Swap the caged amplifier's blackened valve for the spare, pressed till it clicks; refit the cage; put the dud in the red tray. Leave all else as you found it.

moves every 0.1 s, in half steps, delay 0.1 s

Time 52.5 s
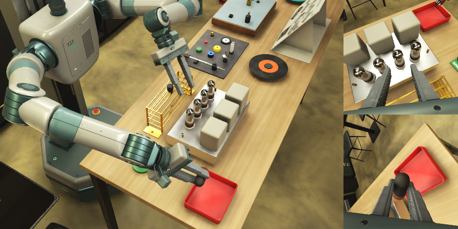C548 R520730387567573512426567503028e396670413 L507720477539579453424500435044e517695579

R499498502579586514500 L416488583503514503500
R498498501579586514500e519488515 L431492569503512503500
R499496502579586514500 L448494551502508501500
R499496502579586514500e516494512 L470498532
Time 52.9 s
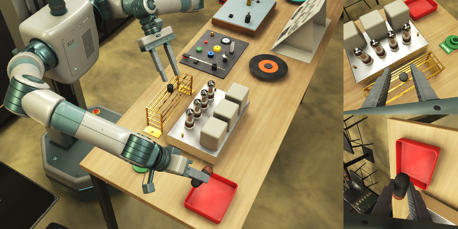C548 R520730387567573512439544566028e398666416 L495719489535580452420500441044e518694585

R499498502577584512500 L486498515502502501500
R499498502566574512500e509502503
R499498504551556510500
R499496502531534505500
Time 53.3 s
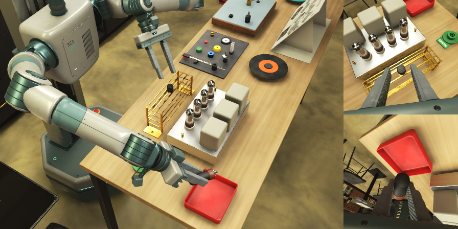C548 R520730387567573512474508596028e399665417 L493719490534581452419500441044e518693586

R499496502515516502500
hold
R497496503502502499500
hold
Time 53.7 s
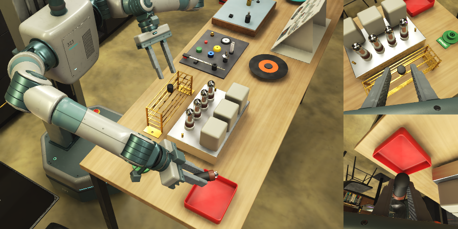C548 R520730387567573512481501598028e399665417 L493719490534581452419500441044e518693586

hold
R499498502 L500510500
L505524496
L508540491
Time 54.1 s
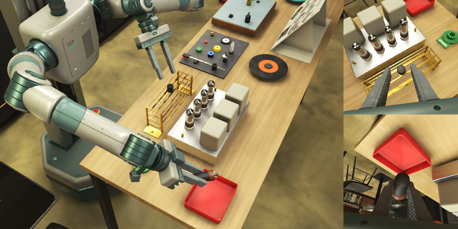C548 R519730387567573512482500598028e399665417 L493720490534581452419500441044e518694585

L511548486
L511550486
L511542486
L509534489
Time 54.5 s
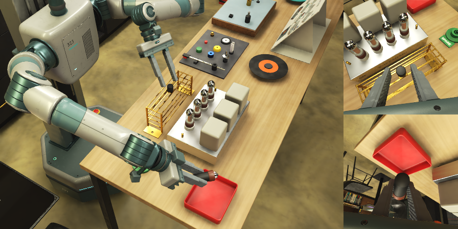C548 R519730387567573512482500598028e399665417 L495728487534581452419500441044e519700585

L508526491
L505516494
hold
hold
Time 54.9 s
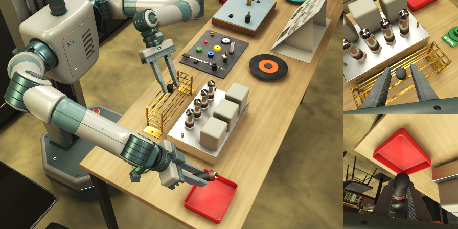C548 R519730387567573512482500598028e399665417 L497732486534581452419500441044e519703584

L499498502498500499460
L499498502499500498460
L499498502500500500467
hold
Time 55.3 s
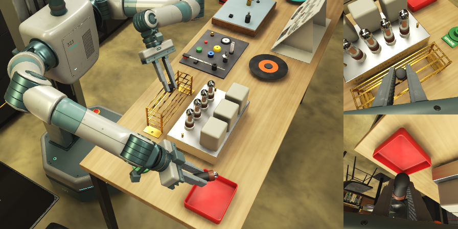C548 R519730387567573512482500598028e399665417 L497732486535581452419500441023e519703584

hold
hold
L499484502
L499466502
L499436502
